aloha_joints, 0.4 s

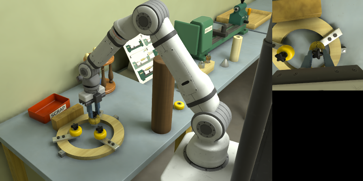R joints 2 32 107 0 42 -168, 575 -19 80, 0 0 -100, -25 -97 0, 30. Torso joints 582. Base. Camera -84 821 837, 40 -75 -52, -88 -47 0
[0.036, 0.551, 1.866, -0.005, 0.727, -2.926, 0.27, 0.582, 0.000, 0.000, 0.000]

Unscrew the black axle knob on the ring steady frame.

[0.040, 0.543, 1.865, 0.009, 0.732, -2.914, 0.39, 0.583, 0.000, 0.000, 0.000]
